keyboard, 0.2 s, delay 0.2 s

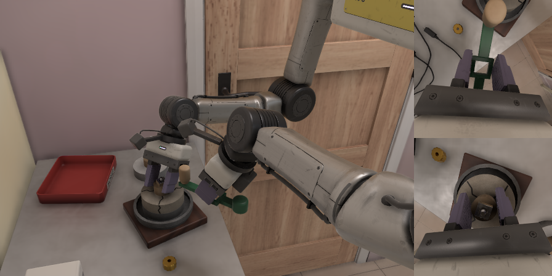R -110 503 643, -25 86 -44, -87 0 50, 39. L 9 423 528, -40 88 26, 55 0 84, 34. Base. Camera 611, 0 51 86, 100 0 0

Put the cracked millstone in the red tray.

R> r6 x11 L> x7
